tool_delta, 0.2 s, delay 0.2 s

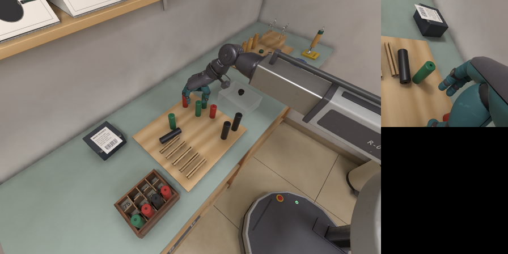R 22 531 520, 1 100 0, -100 1 6, 47, tips 15 17 122, 24 79 123, 6 79 123, -9 32 78, -18 32 70. Base. Camera 1538, 0 81 59, 100 0 0

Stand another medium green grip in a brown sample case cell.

R456485530500500502499t500500500i500499500m500499500r500500499l500500501 B500500500
